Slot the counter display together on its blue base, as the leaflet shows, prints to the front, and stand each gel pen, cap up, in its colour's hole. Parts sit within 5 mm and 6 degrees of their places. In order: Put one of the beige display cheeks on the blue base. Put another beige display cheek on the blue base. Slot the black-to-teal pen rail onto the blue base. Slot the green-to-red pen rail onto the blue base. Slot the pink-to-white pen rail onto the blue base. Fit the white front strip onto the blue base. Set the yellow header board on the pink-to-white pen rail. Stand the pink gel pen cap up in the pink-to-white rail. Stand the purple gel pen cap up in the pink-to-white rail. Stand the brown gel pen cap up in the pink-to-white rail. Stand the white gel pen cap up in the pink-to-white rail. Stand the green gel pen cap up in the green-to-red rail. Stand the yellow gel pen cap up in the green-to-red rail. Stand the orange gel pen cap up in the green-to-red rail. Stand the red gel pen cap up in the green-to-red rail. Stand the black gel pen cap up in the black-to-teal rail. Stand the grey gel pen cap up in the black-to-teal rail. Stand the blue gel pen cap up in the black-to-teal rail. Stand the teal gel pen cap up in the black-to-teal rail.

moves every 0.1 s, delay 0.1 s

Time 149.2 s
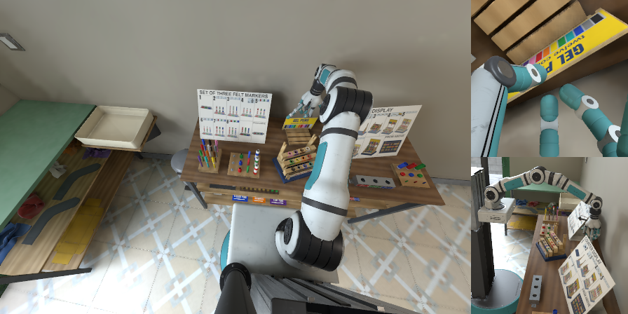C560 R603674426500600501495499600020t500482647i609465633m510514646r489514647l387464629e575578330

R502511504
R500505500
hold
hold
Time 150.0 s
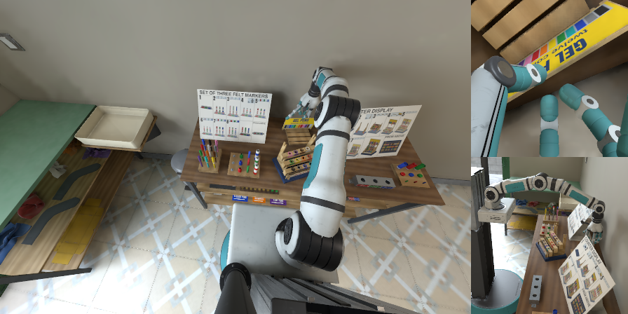C560 R604680429500600500495500600020t500482647i609465633m510514646r489514647l387464629e576588334

R501520498
R500516499
R500510499
R500504499
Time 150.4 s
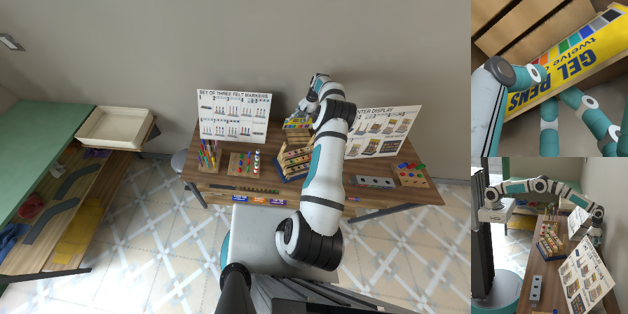C560 R604687428500600500495500600020t500482647i609465633m510514646r489514647l387464629e576592336

hold
hold
Rt500503500m498497500r502497500
Rt500505500m497496500r503496500
Rt500505500r503496500
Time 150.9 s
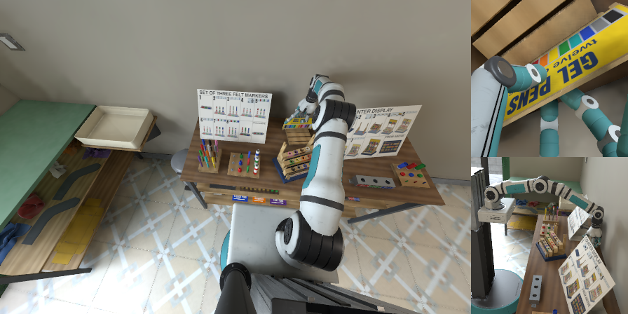C560 R604689429500600500495500600020t500482647i609465633m510514646r489514647l387464629e577593336

Rt500505500m497496500r504495500
Rt500505500m497496500r504495500
Rt500505500m497496500r504495500
Rt500505500m496495500r505494502
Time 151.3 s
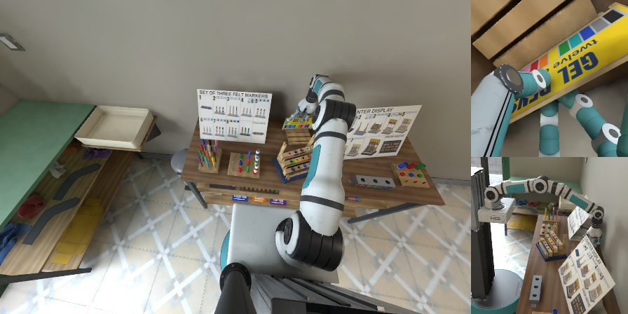C560 R604688429500600500495500600007t500489647i609465633m507510647r493509648l387464629e577593336

Rt500500499m495494502r504496501
Rt500504497m496496497r505495495
Rt500510493i501499499m493492491r508489489l502501502
Rt500517490i498500502m490488487r511487486l506502505
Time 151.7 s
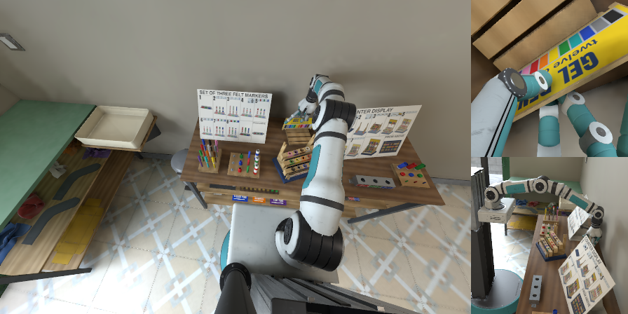C560 R604688429500600500495500600003t500490647i609465633m507507651r494507651l387464629e577593336

Rt500517489i495501504m490488488r511487487l507502506
Rt500516490i494502505r511486488l506502505
Rt500515491i494502505l506502505
Ri495502504l506502505
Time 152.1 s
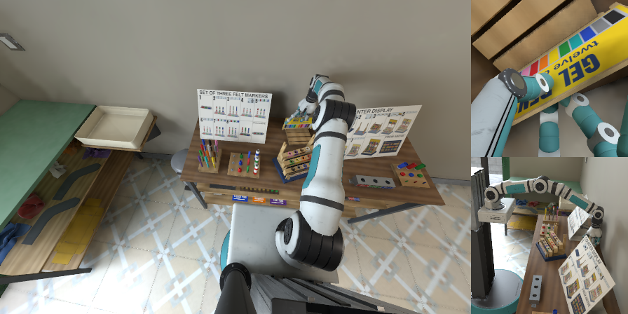C560 R604689429500600500495500600001t500493646i605466636m506507647r494507648l394466635e577593336

Rt500514491l506502504
hold
R500495499
R500489498m489487489l504501502
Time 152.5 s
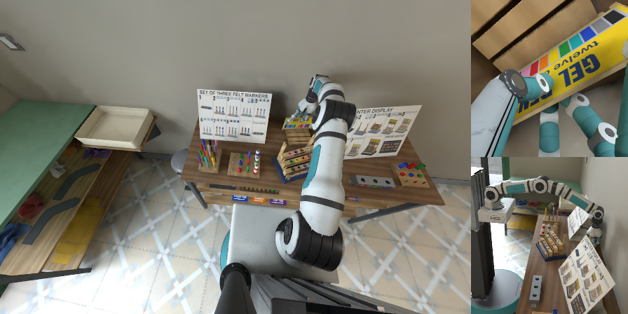C560 R604689429500600500495500600001t500493646i601467640m506507647r494507648l401468640e577593336

R500482498i499500500l505502503
R499476497
R498474494l505501503
R497473491500499500500i496501502
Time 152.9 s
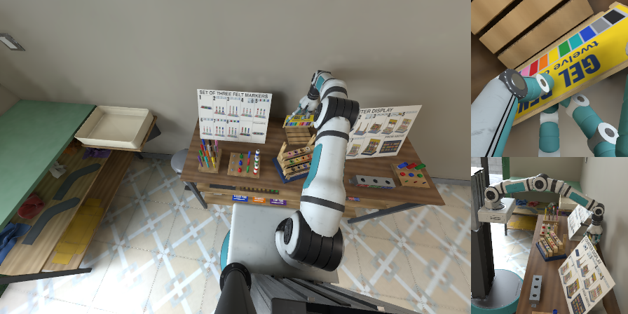C560 R604682428500600500495500600001t500493646i599468640m506507647r494507648l405469643e576589334

R496475488i494502503
R495476484500498500500
R492476475501497500500i495502503
R488472465501495500500i495502503
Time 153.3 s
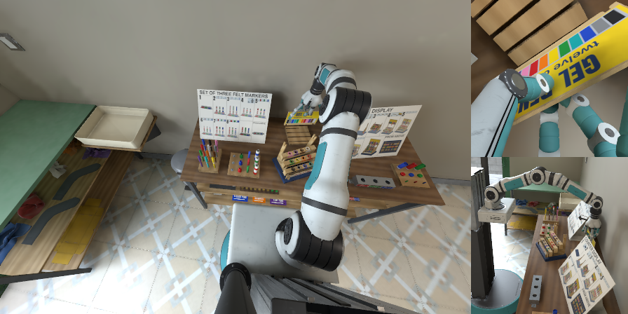C560 R603672424500600500494500600001t500493646i595469642m506507647r494507648l408470645e575577330

R484468457501494500500
R483466452500494500500
R482465450500494500500
R482464450500493500500
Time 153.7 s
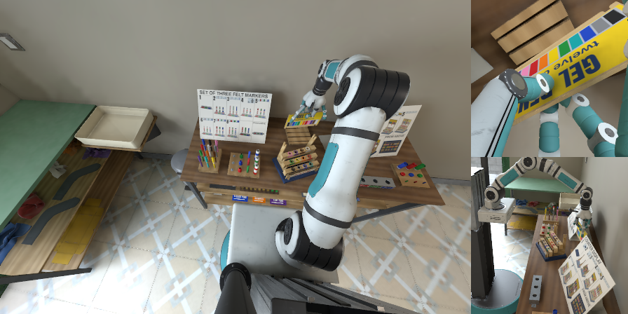C560 R597658406500600503485498599001t500493646i590471645m506507647r494507648l409470645e570555314

R482464450500493501500
R483464450500493501500
R484469454500494500500
R486476460500495500500
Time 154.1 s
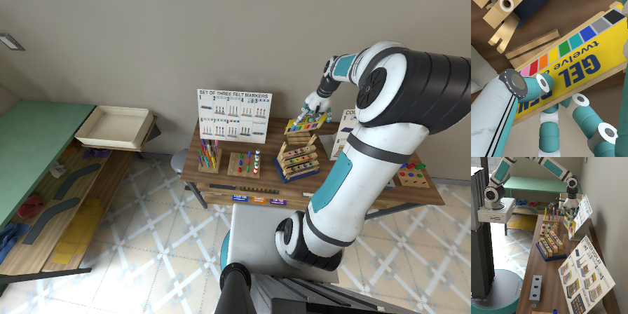C560 R589643384500600504475496597001t500493646i589471645m506507647r494507648l409470645e563539292

R491489472500496501500
R496503488499498501500
R500509498m488486488r511486489
hold
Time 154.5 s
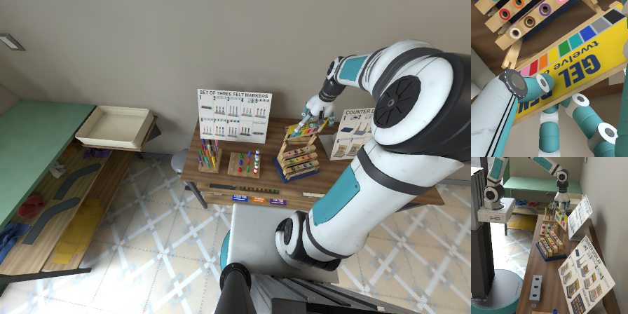C560 R585638373499600505470495595001t500493646i589471645m506507647r494507648l409470645e559534281

hold
hold
hold
hold
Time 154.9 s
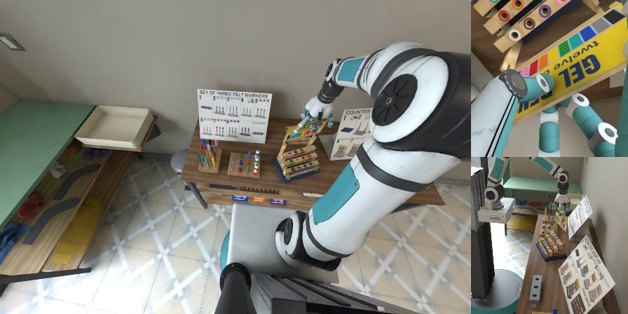C560 R585640373499600504470496595001t500493646i589471645m506507647r494507648l409470645e560534281

hold
R501500499
hold
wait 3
R501501499
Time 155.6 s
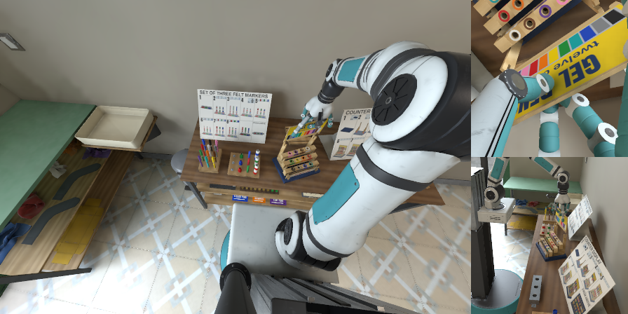C560 R585640373499600504470496595001t500493646i589471645m506507647r494507648l409470645e560534281

R502503499501499500500
R502504499
R501504499
R501505499
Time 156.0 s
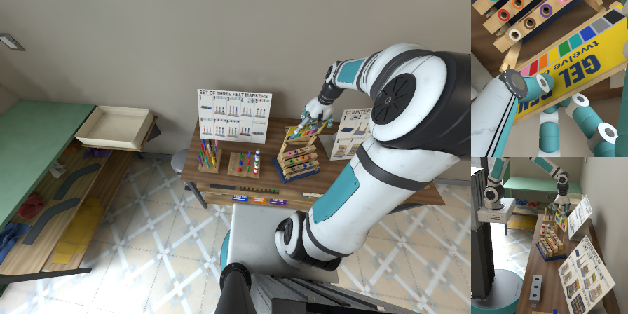C560 R585642373499600505469495595001t500493646i589471645m506507647r494507648l409470645e560534282

R501504499
R500504499
R500504499
R500505499t499513492m487486488r511487490
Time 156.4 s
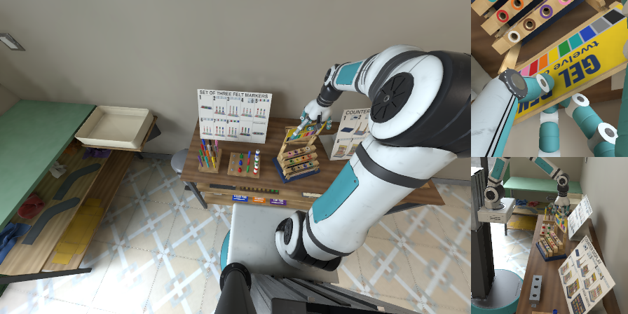C560 R585644373499600505469495595001t500493646i589471645m506507647r494507648l409470645e560535283

R501505498
R501505498
R500505499
R500505499
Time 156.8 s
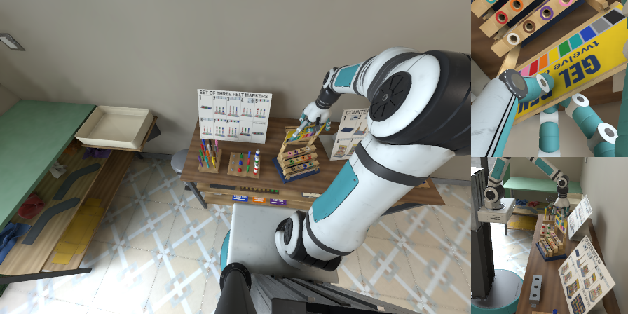C560 R585646373499600505469495595001t500493646i589471645m506508647r494507648l409470645e561535284

R501504499
R501504499
R500504499
R500504499
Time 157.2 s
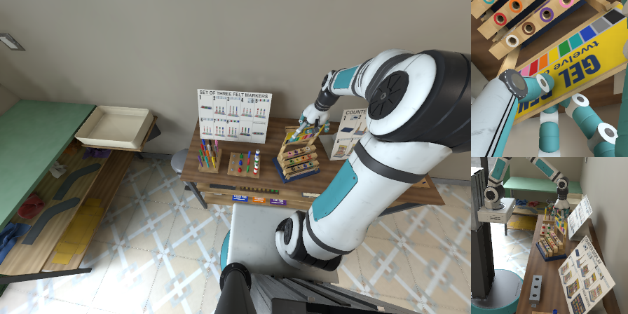C560 R585649373499600505469495595001t500493646i589471645m506508647r494507648l409470645e561535285

R500504499
R501505499
R501504499
R501503499t499513492m486486487
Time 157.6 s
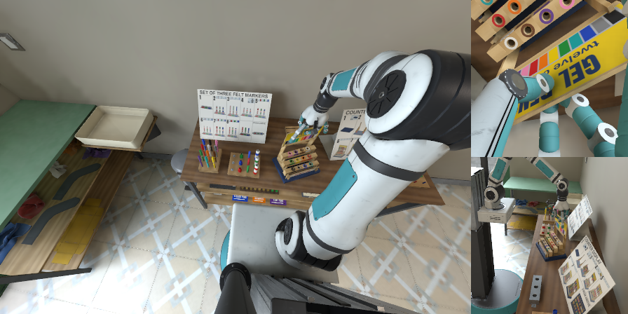C560 R585651373499600505469495595001t500493646i589471645m506508647r494507648l409470645e561536286

R500503499
R500502498
R500501498
hold
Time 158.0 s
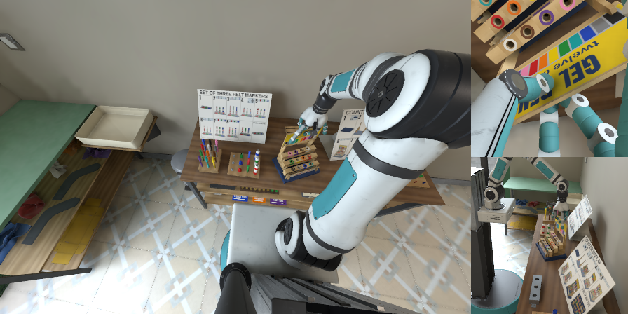C560 R585653373499600505469495595001t500493646i589471645m505508647r494507648l409470645e561536287

hold
Rt500507496m493492494r506493495
Rt500499500m500499500r500499500
R501500499m500501500r500501500
Rm500501500r500501500
Rt500500499m500501499r500501499
Rt500499499m500501499r500501499
R500499499t500495500i502500499m502503499r498503499l499500499
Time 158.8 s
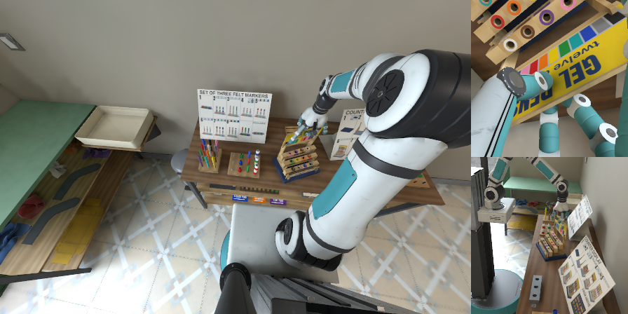C560 R585653373499600505469495595006t500491646i589471645m507509648r493509649l409470645e562536287

Rt500490500i512496493m504505499r496507499l489497493
Rt500492501i513496492r497505499l487496492
Rt500496501i513496492l487496492
Ri512496491l489496491
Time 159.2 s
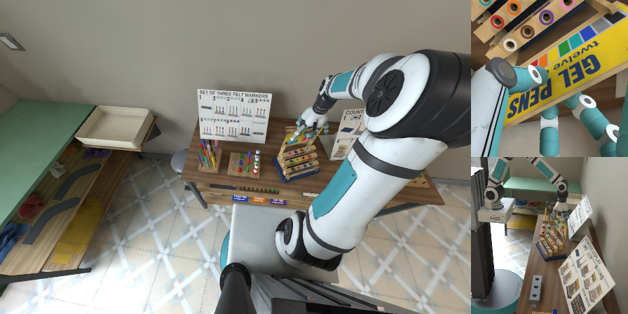C560 R585653373499600505469495595018t500483646i598468641m510513646r490514647l401468640e561536287

Ri511496491l493498494
Rl494498494
hold
hold
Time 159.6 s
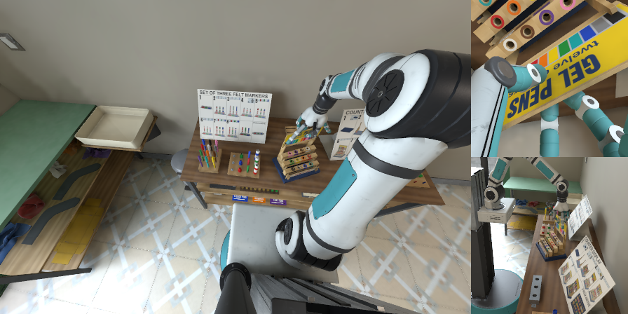C560 R585653373499600505469495595020t500482647i610465632m511515646r489515647l393465635e561536287

R500493499
R500486499i501500499
R500478499
R499472499500499500500
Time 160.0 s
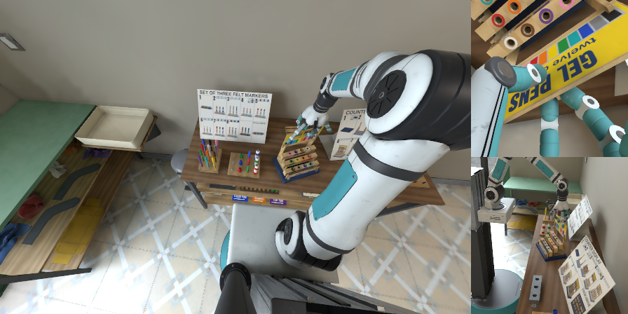C560 R585650373499600505469495595020t500482647i612464630m511515646r489515647l392465634e561536286

R495470499500495500500
R488474499500491500500t500499500
R479484500501486499500
R471495501501480499500
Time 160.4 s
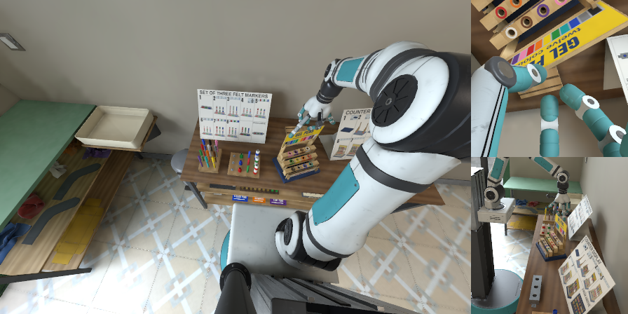C560 R582639373499600505462495592020t500482647i613464629m511515646r489515647l392465633e559534280

R460506501501473500500
R452513501501468500500
R447517502501464499500
R444518502501462499500
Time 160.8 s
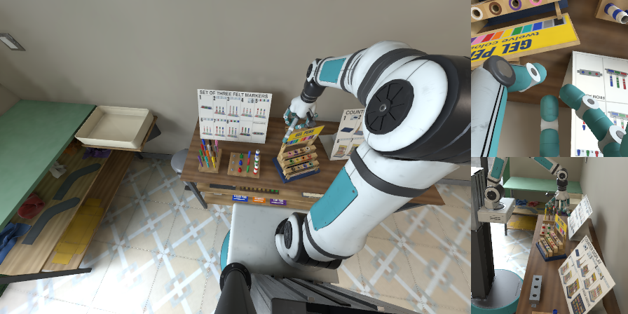C560 R565640374498600506430494571021t500481647i613464629m511515646r489515647l392465633e555533279

R443518502502462500500
R443518501502461500500
R444518501501461500500
R444518502501462500500
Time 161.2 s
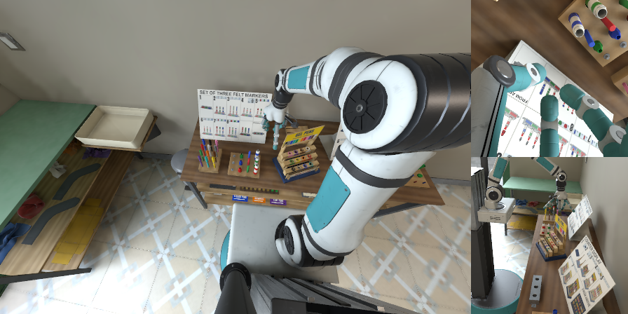C560 R543647375497600506404495527021t500481647i613464629m511515646r489515647l392465633e550534283

R444518502502462500500
R444518502502461500500
R444518502502461500500
R444518503502462500500
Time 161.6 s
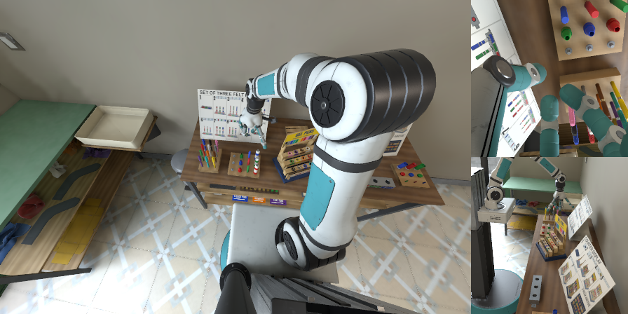C560 R515657376495600505408497461021t500481647i613464629m511515646r489515647l392465633e542538291

R444518502501462500500
R445517502501462500500
R450515502501466501500
R458512501501472501500
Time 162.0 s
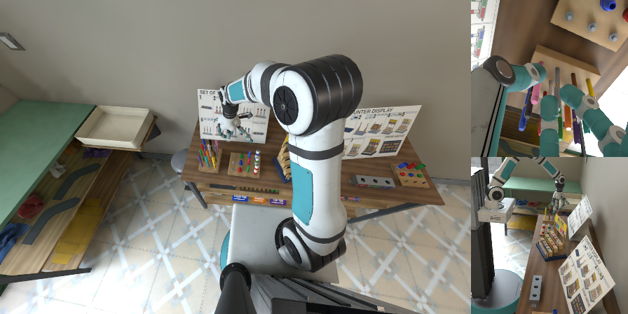C560 R490665377494600503445499416021t500481647i613464629m511515646r489515647l392465633e531545299

R472508501502480501500
R484505501501488501500
R493501500501495500500
hold
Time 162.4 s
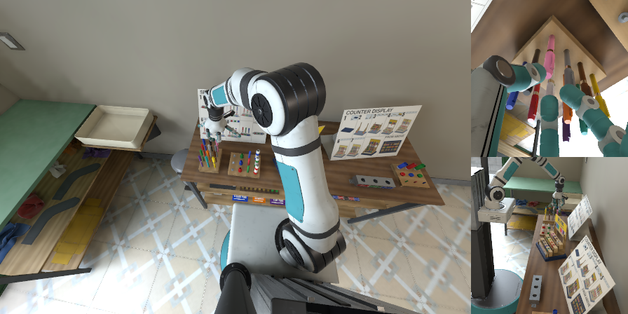C560 R476670377493600501475500403021t500481647i613464629m511515646r489515647l392465633e524550304

hold
hold
hold
R502503500499500501500
